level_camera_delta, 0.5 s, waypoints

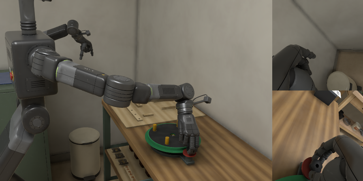R 229 600 976, 0 100 0, 14 0 -99, 20, tips 15 29 124, 23 64 125, 5 64 125, -10 40 58, -21 39 53. L -311 446 1827, 0 100 0, -49 0 -87, 72, tips 15 12 123, 16 -106 124, 6 -44 74, -10 -40 66, -21 -39 59. Base. Camera 668, 1 35 94, 100 -3 0

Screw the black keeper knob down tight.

R500500500500585501499t500499500i500501500m500501500r500500500l500500500 L500500500500500500500t500500501i499499500m500500500r500500500l500500500 B500500500
